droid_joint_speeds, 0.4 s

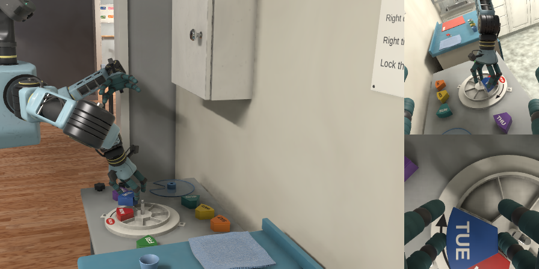R joints 91 81 -124 143 -140 52 -38, 364 -210 935, 41 20 -89, 44 -90 0, 47, tips 19 -32 131, 19 32 131, -19 32 132, -19 -32 131. L joints 48 37 -26 91 127 -90 12, 450 88 1209, -29 -93 -22, -88 35 -32, 112, tips 19 66 131, 19 -66 131, -19 -66 131, -19 66 131. Torso joints 770. Base. Camera -174 -1473 1490, 52 82 -26, 85 -53 3

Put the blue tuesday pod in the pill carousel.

[-0.05, -0.02, -0.02, -0.04, -0.08, -0.04, 0.04, 0.58, 0.000, 0.000, 0.000, 0.000, 0.000, 0.000, 0.000, 0.000, 0.000, 0.000, 0.000, 0.000, 0.00, 0.00, 0.00, 0.00, 0.00, 0.00, 0.00, 0.00, 0.000, 0.000, 0.000, 0.000, 0.000, 0.000, 0.000, 0.000, 0.000, 0.000, 0.000, 0.000, 0.000, 0.000, 0.000, 0.000]
